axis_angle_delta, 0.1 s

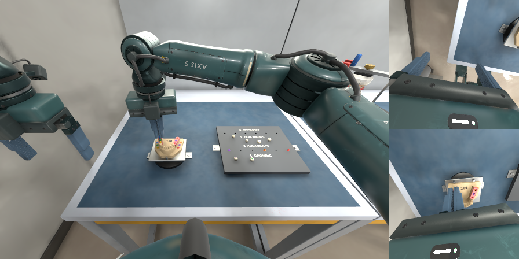R 430 101 75, 0 0 -100, 14 -99 0, 3. L 311 277 124, 0 0 -100, 0 -100 0, 110. Base. Head 0 40. Camera 114 0 351, 77 0 -64, 0 -100 0

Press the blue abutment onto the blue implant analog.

right position: 0.0 0.0 -0.2; rotation: -0.69 -0.71 0.16 0.1; gripper: 0.0
left position: 0.0 0.0 0.0
base: 0.0 0.0 0.0
